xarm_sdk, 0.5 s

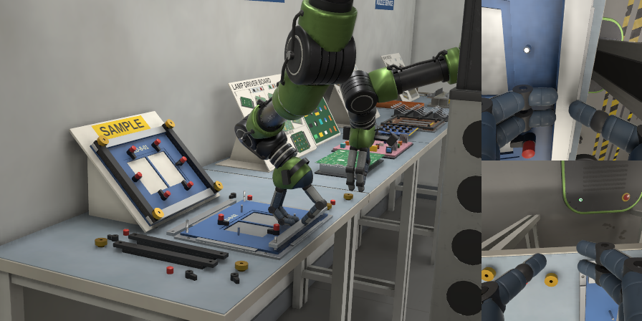R 185 -252 82, 0 0 -100, -4 100 0, 32, tips 0 -25 145, 12 24 146, -12 24 146. L 259 -60 16, -19 0 -98, -98 1 19, 10, tips 0 15 129, 12 -12 129, -12 -12 129. Base. Camera -227 1228 468, 43 -87 -22, -89 -45 3
right.set_servo_cartesian([184.6, -252.0, 81.5, 179.8, 0.2, -177.7])
right.set_gripper_position(216)
right.move_thumb(0.0, -25.2, 145.1)
right.move_index(11.5, 24.0, 146.4)
right.move_middle(-11.5, 24.0, 146.4)
left.set_servo_cartesian([258.9, -60.4, 15.7, 168.8, -0.1, -90.4])
left.set_gripper_position(70)
left.move_thumb(0.0, 15.3, 128.5)
left.move_index(11.5, -12.2, 129.3)
left.move_middle(-11.5, -12.2, 129.3)
base.move(0.0, 0.0, 0.0)

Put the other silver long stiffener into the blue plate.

right.set_servo_cartesian([184.5, -251.9, 81.6, 179.8, 0.2, -177.7])
right.set_gripper_position(218)
right.move_thumb(0.0, -24.9, 145.5)
right.move_index(11.5, 24.4, 146.6)
right.move_middle(-11.5, 23.9, 146.5)
left.set_servo_cartesian([259.6, -61.6, 7.5, 168.9, -0.1, -90.4])
left.set_gripper_position(0)
left.move_thumb(0.0, -3.7, 115.4)
left.move_index(11.5, 1.6, 120.7)
left.move_middle(-11.5, 1.8, 122.0)
